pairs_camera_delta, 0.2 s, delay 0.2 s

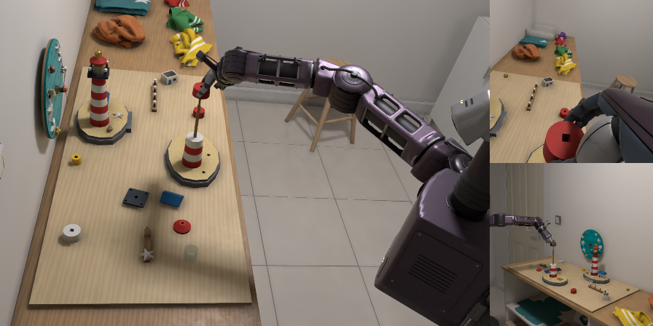R -112 -197 1346, -60 53 60, 23 -60 77, 40, tips 12 12 104, 20 64 105, 5 64 105, -9 36 47, -18 35 43. Base. Camera 1032, 17 -75 -64

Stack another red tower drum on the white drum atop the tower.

position x=-7 y=+23 z=+22 rotation rx=+0.3 ry=+0.1 rz=+0.1 grip=-15 thumb thumb_x=+1 thumb_y=+13 thumb_z=-2 index index_x=+0 index_y=-6 index_z=-1 middle middle_x=+0 middle_y=-7 middle_z=-1 ring ring_x=+0 ring_y=-1 ring_z=+0 little little_x=+0 little_y=+0 little_z=+0 | base forward=+0 left=+0 turn_left=+0.0
